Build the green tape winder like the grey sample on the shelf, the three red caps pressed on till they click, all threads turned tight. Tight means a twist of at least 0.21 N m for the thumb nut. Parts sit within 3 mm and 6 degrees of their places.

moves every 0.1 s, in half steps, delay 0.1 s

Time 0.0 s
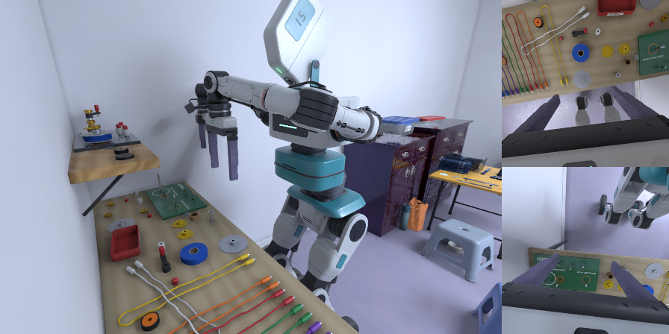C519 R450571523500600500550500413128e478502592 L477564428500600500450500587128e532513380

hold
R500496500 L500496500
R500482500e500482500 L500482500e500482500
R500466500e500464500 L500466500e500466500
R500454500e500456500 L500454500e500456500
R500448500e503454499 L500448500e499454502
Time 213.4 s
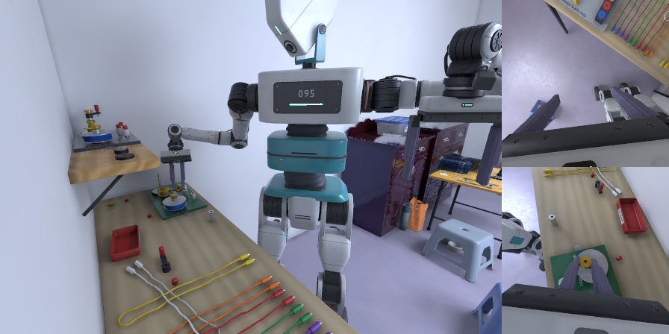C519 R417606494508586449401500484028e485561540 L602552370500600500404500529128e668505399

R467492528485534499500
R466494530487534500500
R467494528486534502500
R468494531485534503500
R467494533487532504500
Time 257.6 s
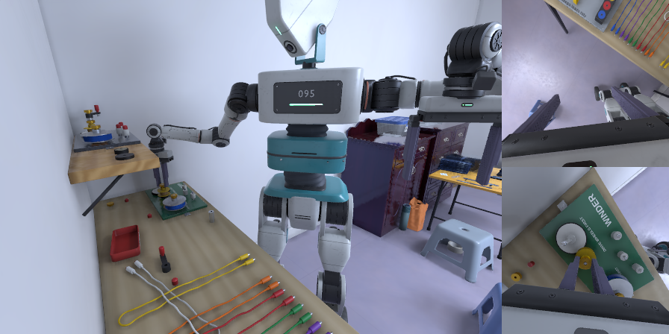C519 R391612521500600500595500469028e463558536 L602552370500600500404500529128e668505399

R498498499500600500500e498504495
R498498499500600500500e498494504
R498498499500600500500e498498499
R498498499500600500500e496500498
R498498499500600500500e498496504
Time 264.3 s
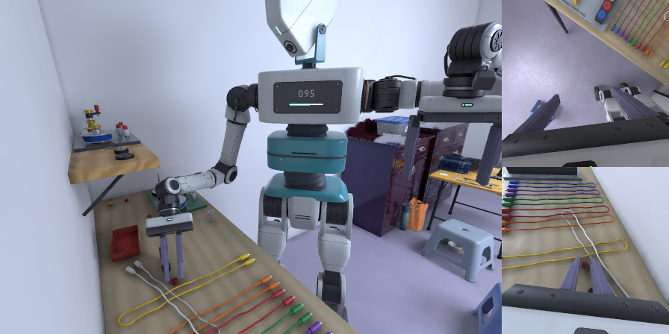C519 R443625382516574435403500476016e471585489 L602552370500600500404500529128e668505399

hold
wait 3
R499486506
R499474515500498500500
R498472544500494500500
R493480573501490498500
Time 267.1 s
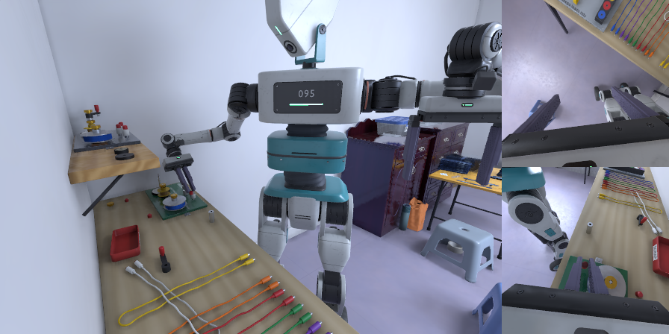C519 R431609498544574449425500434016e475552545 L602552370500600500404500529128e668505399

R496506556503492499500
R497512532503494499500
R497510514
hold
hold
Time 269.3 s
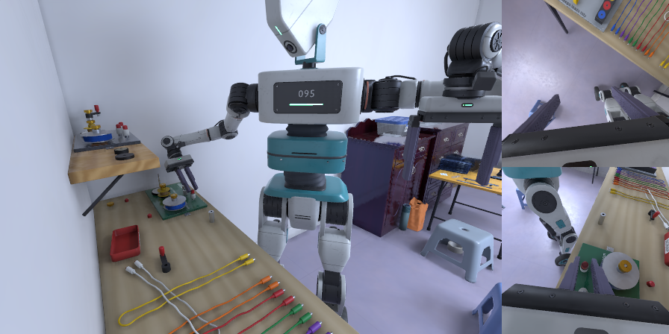C519 R430614509547574452428500430028e472550545 L602552370500600500404500529128e668505399

hold
hold
R499480497502502501500
R497460494502506501505
R490450481502518501500
R482448470504528502500
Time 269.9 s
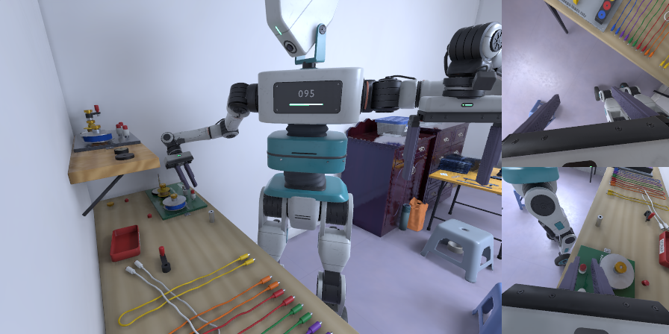C519 R429608507544575451426500433028e473549547 L602552370500600500404500529128e668505399

R477460461505532503500
R474476459505536503500
R472488458505536503500
R473496461505536503500
R474502464504536502500
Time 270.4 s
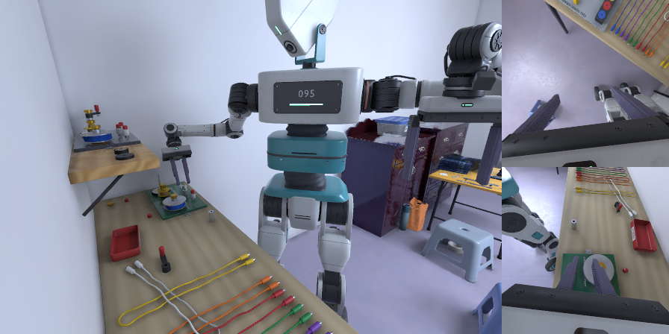C519 R422601497525579444408500460033e479549547 L602552370500600500404500529128e668505399

R474506464504536502500e524526488
R475512467505536503500e525544474
R474514468506538501500e523546469
R473518470506538501500e519534476
R474522473506536501500e516524481
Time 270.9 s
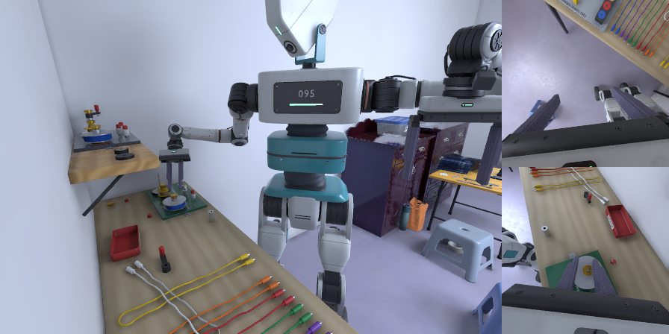C519 R414604487501583444400500498033e486559541 L602552370500600500404500529128e668505399

R474522475504536500500
R474522475505536498500
R474524477505536498500
R473524479505536498500
R473524483505536498500
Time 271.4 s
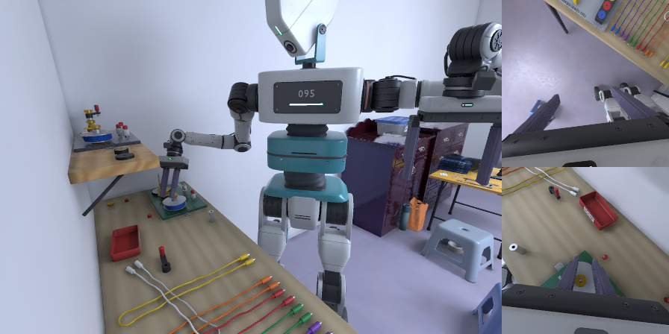C519 R407610480484586451405500532033e488566536 L602552370500600500404500529128e668505399

R473526486505536498500
R472524485505536498500
R471522487505536498500
R469522491505538498500
R470520493505538496500
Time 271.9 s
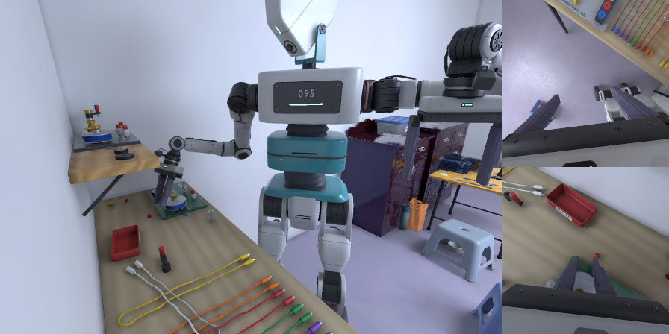C519 R399617477470588463422500563033e488572528 L602552370500600500404500529128e668505399

R469516495505536496500e485536447
R468514497505534496500e487546426
R470510500505534496500e486542423
R474508502505530496500e485530434
R481508501504520497500e488520449
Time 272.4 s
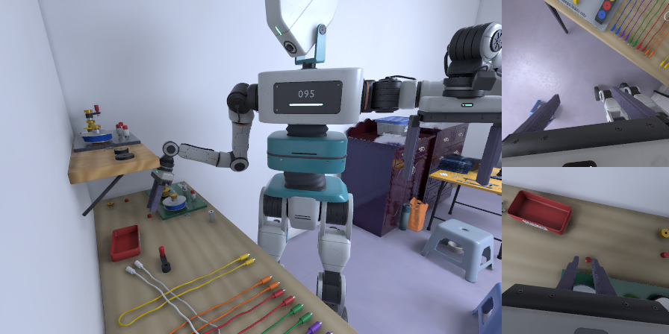C519 R391620476465591477446500584033e483582511 L602552370500600500404500529128e668505399

R488510501501512498500e495512466
R495506502501506498500e498506483
hold
hold
hold
R493512496e501506480
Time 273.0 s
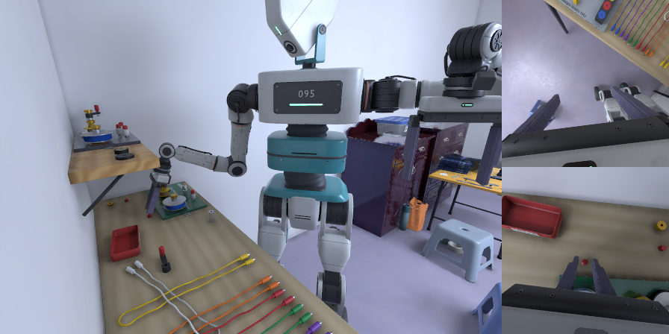C519 R389622476465591480451500587033e482584506 L602552370500600500404500529128e668505399

R488522494e499512463
R490524493e502510465
R496520495e506508476
Re505504487
R500504500
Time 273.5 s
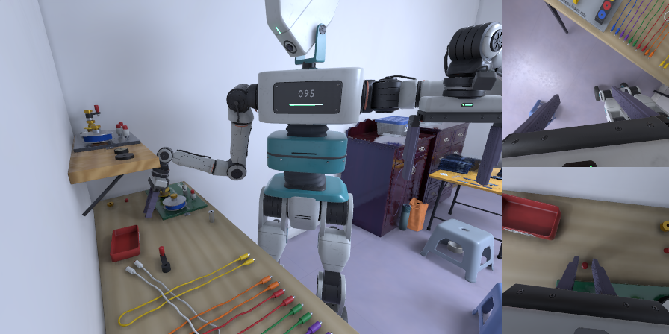C519 R387627475465591480451500587033e483586499 L602552370500600500404500529128e668505399

hold
R500500500500500500476
hold
hold
hold
hold
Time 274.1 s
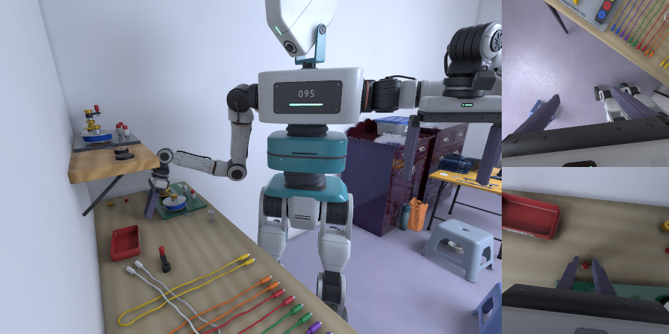C519 R387627475465591480451500587018e483586499 L602552370500600500404500529128e668505399

hold
hold
hold
R502484505499500502500e501502489
R503468515498496504500e501504485
R508462540497488505500e506498510
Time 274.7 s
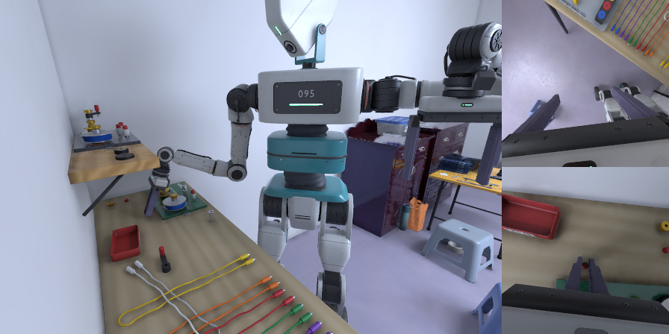C519 R388623477464591479450500586016e483586497 L602552370500600500404500529128e668505399

R517464567496482507500e515490544
R528462585495476504500
R540460588496472503500e521474581
R548456586500470500500e524466584
R557458581504470497500e522464575
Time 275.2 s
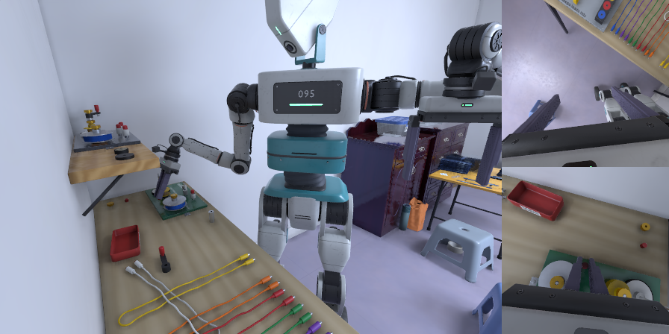C519 R396612498466589468431500573016e489581515 L602552370500600500404500529128e668505399

R566464577505470496500e528464567
R570474573505470496500e544450577
R567494562505474496500e552446570
R556514549504480497500e548464538
R535526527501488498500
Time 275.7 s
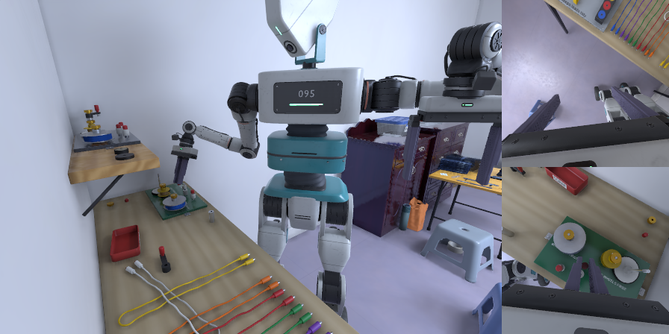C519 R413607515477591465416499554016e498571530 L602552370500600500404500529128e668505399

R516528513501496498500
R505520503
R502508501
hold
hold
R498504499
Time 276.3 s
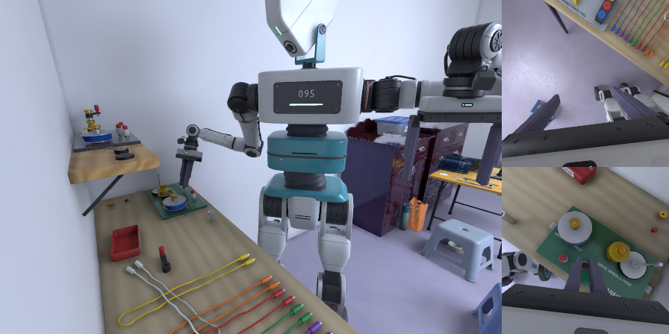C519 R416612518479591465414500551016e502569531 L602552370500600500404500529128e668505399

R498508499
R498510499
R500510500
R500512500
R500514500
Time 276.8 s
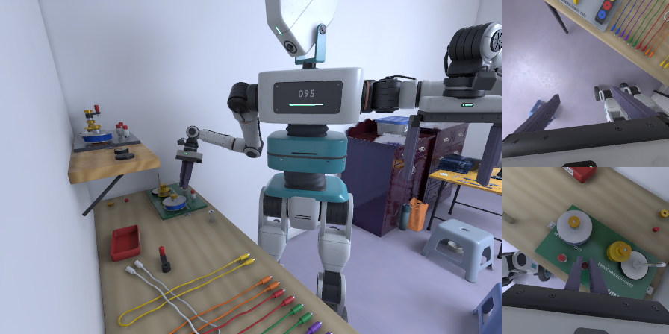C519 R416614518479591465414500551016e502570531 L602552370500600500404500529128e668505399

R500508500
hold
hold
R500502500500500500512
hold
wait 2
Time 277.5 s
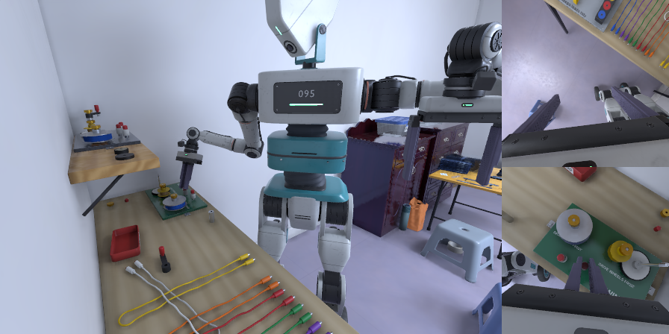C519 R416615518479591465414500551027e503570530 L602552370500600500404500529128e668505399

hold
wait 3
R500480500
R496460500500500500505
R483440498500502500500
R468432497497506501500
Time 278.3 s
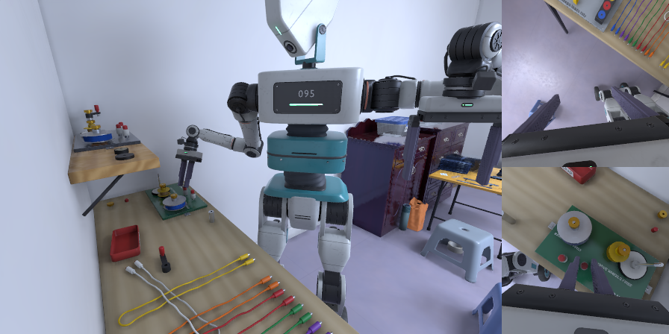C519 R415610518478591465414500552028e500569532 L602552370500600500404500529128e668505399

R445448496496510503500
R425474493495512502500
R407506492494516503500
R400528493495520506500
R402542494495520506500
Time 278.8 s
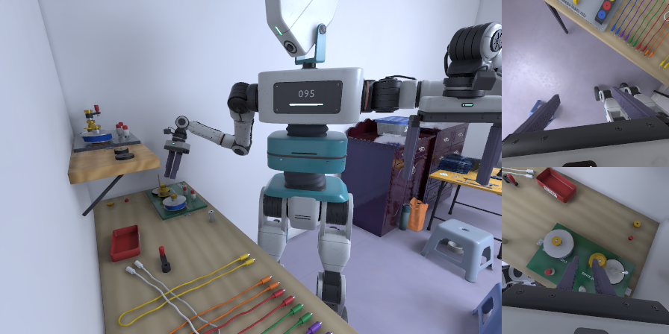C519 R396602517473589464421500561033e483568533 L602552370500600500404500529128e668505399

R403550495495520506500
R404554498495522506500
R403552499496524507500
R401548500498524508500
R400540502498524508500
